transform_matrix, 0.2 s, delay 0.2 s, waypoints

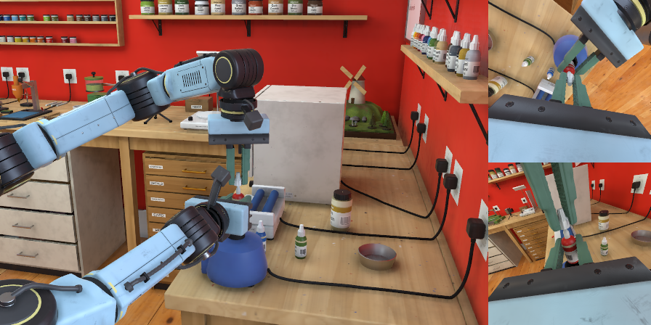R 454 353 1022, 15 98 -10, 99 -15 1, 24. L 453 350 1071, -1 1 -100, -95 -32 1, 14. Camera 657 -485 1376, -21 93 -30, 97 22 0
right matrix: 0.009 0.989 0.146 0.454 0.101 -0.146 0.984 0.353 0.995 0.006 -0.101 1.022; gripper: 0.024
left matrix: 0.317 -0.948 -0.009 0.453 -0.948 -0.317 0.009 0.350 -0.011 0.006 -1.000 1.071; gripper: 0.014

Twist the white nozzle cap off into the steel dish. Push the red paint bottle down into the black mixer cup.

right matrix: 0.014 0.989 0.150 0.454 0.101 -0.151 0.983 0.353 0.995 0.001 -0.102 1.020; gripper: 0.000
left matrix: 0.315 -0.949 -0.009 0.470 -0.949 -0.315 0.009 0.365 -0.011 0.005 -1.000 1.089; gripper: 0.000
